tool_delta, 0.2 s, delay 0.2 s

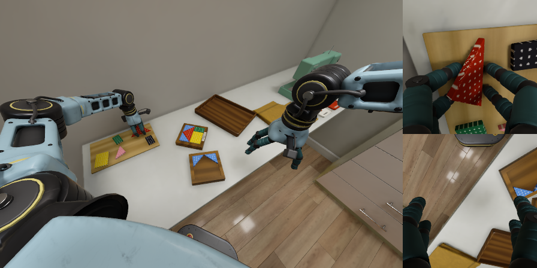R 214 352 219, 0 100 0, -92 0 38, 112, tips 19 -66 131, 19 66 131, -19 66 131, -19 -66 131. L -349 572 508, 0 100 0, 43 0 -90, 29, tips 19 28 131, 19 -18 131, -19 -18 131, -19 27 131. Base. Camera 597, 0 76 64, 100 0 0

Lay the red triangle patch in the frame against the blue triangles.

R500500500500500500500 L500500500500500500493t500500500i500508500m500508500r500500500 B500500500
